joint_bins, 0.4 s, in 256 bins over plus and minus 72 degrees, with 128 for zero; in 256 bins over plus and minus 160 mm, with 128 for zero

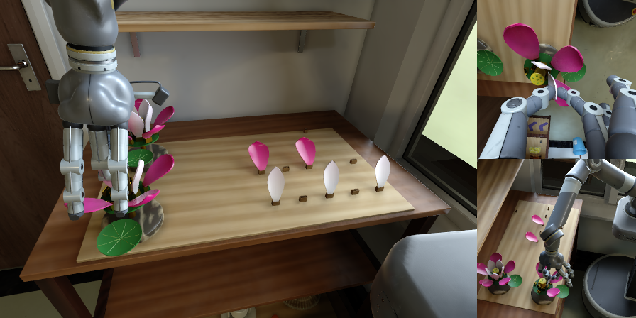R joints -19 47 56 90 -59 68 -122, 394 527 203, -2 13 -99, -99 -11 0, 0, tips 0 -14 176, 30 100 174, 0 9 178, -30 100 174. Torso joints 765. Camera -1 347 488, 81 -10 -57, -11 -99 2

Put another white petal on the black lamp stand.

127 130 126 128 127 126 130 1 128 128 128 128 128 128 128 128 128 128 128 128 128
